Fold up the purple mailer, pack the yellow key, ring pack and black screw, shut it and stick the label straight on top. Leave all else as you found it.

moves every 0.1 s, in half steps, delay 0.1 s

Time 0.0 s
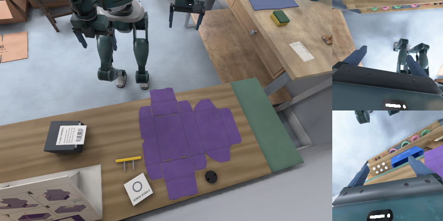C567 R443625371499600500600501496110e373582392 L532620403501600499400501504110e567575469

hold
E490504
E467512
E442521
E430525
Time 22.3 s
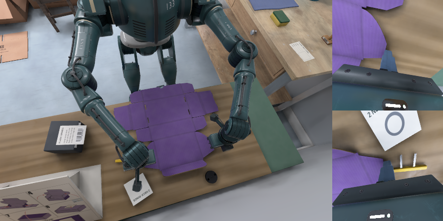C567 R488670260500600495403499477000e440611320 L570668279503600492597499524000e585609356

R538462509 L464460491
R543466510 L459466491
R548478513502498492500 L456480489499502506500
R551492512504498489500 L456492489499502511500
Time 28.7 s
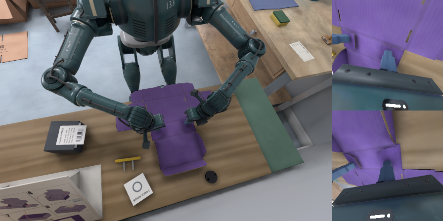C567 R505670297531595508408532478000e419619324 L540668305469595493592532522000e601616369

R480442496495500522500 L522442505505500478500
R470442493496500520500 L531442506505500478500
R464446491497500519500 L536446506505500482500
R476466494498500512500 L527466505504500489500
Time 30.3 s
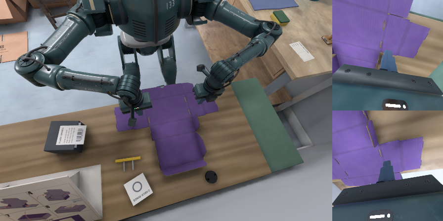C567 R483654312506600501403507476000e407605327 L553652328494600498597507523000e612603379

R431552585500500509500 L525550607504502493500e541518566
R437566577501500507500 L522566597503500495500
R453572556 L516572570
R478566527 L507564533
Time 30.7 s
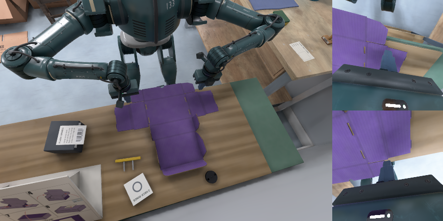C567 R468665331501600500403501476000e393609336 L559663351500600500597501523000e621607394

R500548509 L495546509
R514520503 L485520499
R520516504502500501500 L481506494
R527516505 L482506495
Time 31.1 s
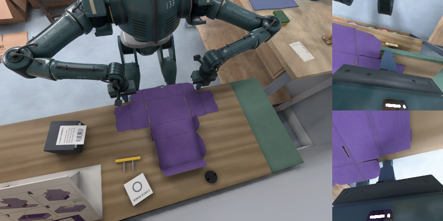C567 R465673334499600499403499477000e391613337 L558672355500600500597500523000e621611395

R526510507 L489500496
R520502504 L492492498
R514490503 L496480498
R511476501 L496470498
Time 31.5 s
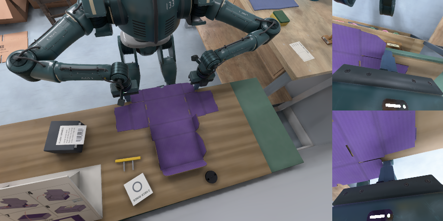C567 R468673335499600499403499477000e394613335 L556672355500600500597500523000e620611393

R512464502 L489464496
R519460503 L482462495
R528462506 L474462493
R536464509 L465466492
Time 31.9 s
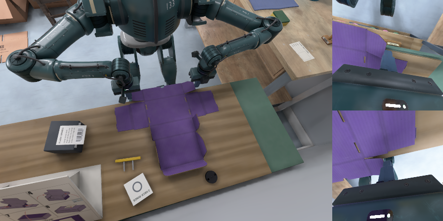C567 R470666336499600500403499477000e396611333 L554664354500600500597500523000e619608391

R544474511501500494500 L458476489498500504500e481484464
R549488511503500490500 L456488489498500508500
R549502511506498485500 L454500488497500514500
R545504509505498482500 L452512487497500519500
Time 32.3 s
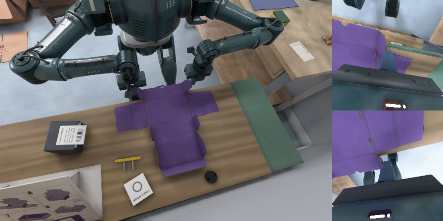C567 R478660338502600500403502477000e403608329 L547658353498600499597502523000e615605384

R544510508504500480500 L452524487496502520500
R545518509505502478500 L456536489496502523500
R543526510505500478500e496524503 L459540491496500523500
R536532509505500478500e490522506 L464532491495500522500
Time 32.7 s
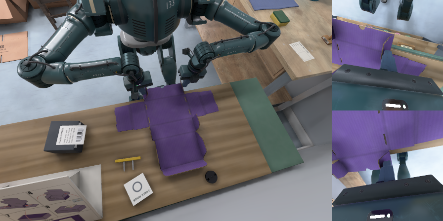C567 R488663340516599504404517477000e405613329 L537661350483599497596517522000e614609382

R527536505504500480500e487530511 L472536494494500519500
R519538503502500483500e482530513 L480538496495500518500
R510528503502500488500 L489528499498500512500
R504512502
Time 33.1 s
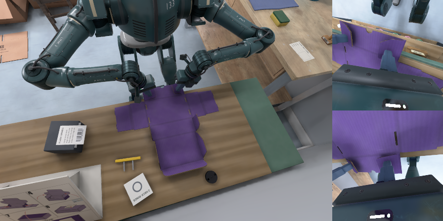C567 R494670341531595507408532478000e403619330 L530669348469595492592532521000e615616384

R499498502500500504500 L502492501502500496500
R494478499498500512500 L508472502504500489500
R488458498497500519500 L512454502503500481500e489456474
R483444498496500520500 L519444503503500479500e487450474
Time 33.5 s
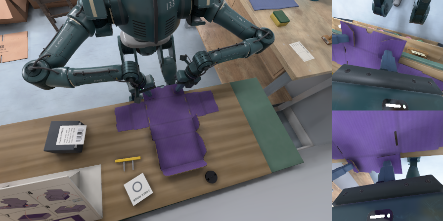C567 R494669341529595507407530478000e403618330 L531667349470595493593530522000e615615384

R473442495496500520500 L528442504505500478500
R464442491496500520500 L537444507506500481540
R447458468498500517500 L524460477507500483500
R430482436498500512500 L499484427511500488500
